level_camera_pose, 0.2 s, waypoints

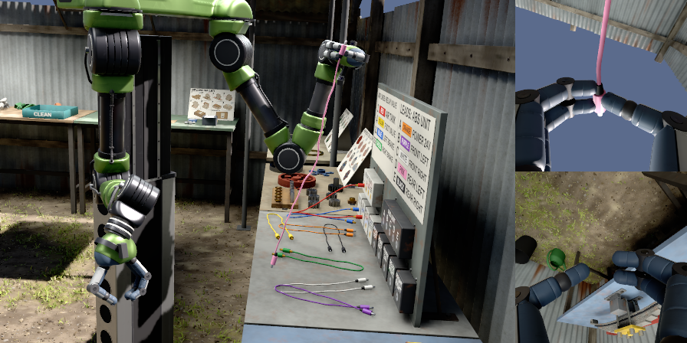R -266 573 1081, 17 97 -20, 76 0 65, 24, tips 0 -21 130, 12 20 131, -12 20 130. L 223 31 1464, -33 -11 -94, 92 16 -35, 4, tips 0 9 126, 12 -12 130, -12 -12 131. Base. Camera 766, 1 24 97, 100 -5 0
R434643520517597480576500565024t500500500i500500500m500500500 L556508616467489406592516465004t500500500i500500500m500500500 B500500500

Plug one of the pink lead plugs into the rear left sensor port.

Rt500499500 L556508616467489406592516465000t500486489i500514492m500515491
